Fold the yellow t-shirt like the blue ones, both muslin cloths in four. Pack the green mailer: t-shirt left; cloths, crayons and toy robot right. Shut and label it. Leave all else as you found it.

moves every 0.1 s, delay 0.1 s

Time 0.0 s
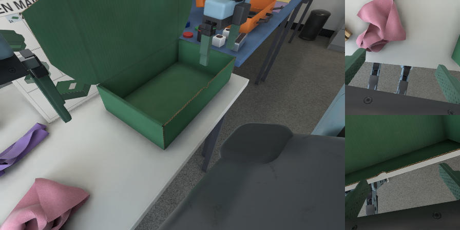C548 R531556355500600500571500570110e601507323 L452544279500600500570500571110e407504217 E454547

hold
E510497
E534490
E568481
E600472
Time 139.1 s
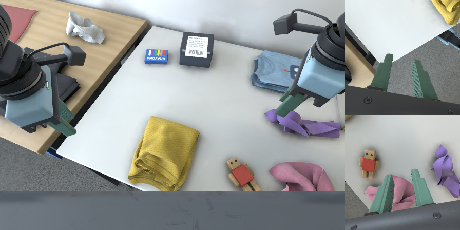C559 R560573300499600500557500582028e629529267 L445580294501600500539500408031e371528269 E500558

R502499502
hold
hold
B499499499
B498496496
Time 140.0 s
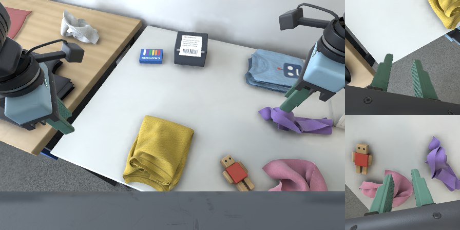C559 R562573302500600500557500582028e630529266 L444580294500600500542500409031e371528269 E500558

B489474478
B487471475
B486468473
B485466471
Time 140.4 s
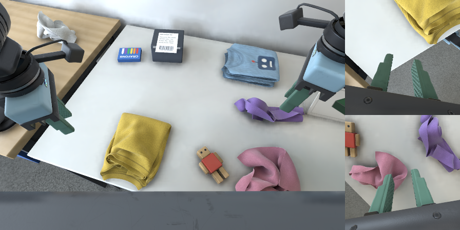C559 R561573302500600500557500582028e630529266 L444580294500600500542500409031e371528269 E500558

B485464470
B484463469
B484463469
B484464469
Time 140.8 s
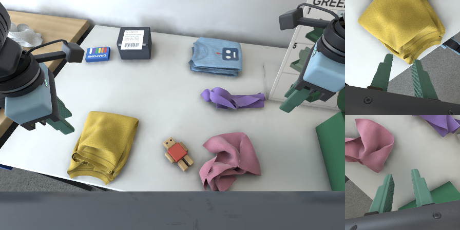C559 R561573302500600500557500582028e632529264 L444580294499600500542500409031e374528270 E500558

B485465470
B486467471
B487469473
B488471476
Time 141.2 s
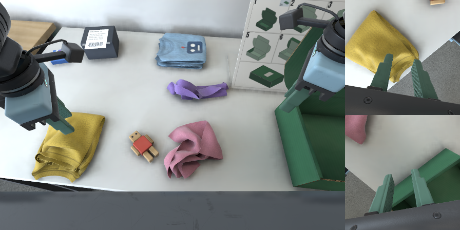C559 R561573302500600500557500582028e632529264 L444580294499600500542500409031e373528270 E500558

B489474479
B491478482
B493483485
B494488489
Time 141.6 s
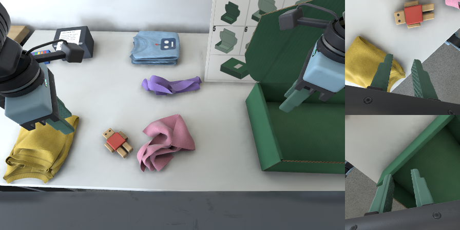C558 R561573302500600500557500582028e630529265 L444580294499600500542501409031e372528270 E500558

B496492493
hold
hold
hold
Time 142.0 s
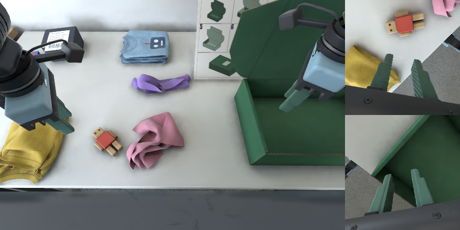C558 R561573302500600500557500582028e629529266 L444580294499600500542501409031e371528269 E500558

hold
hold
hold
hold
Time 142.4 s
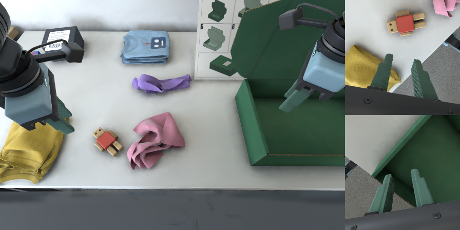C559 R561573302500600500557500582028e630529266 L444580294500600500542500409031e371528269 E500558

hold
E500499
E500496
E500495
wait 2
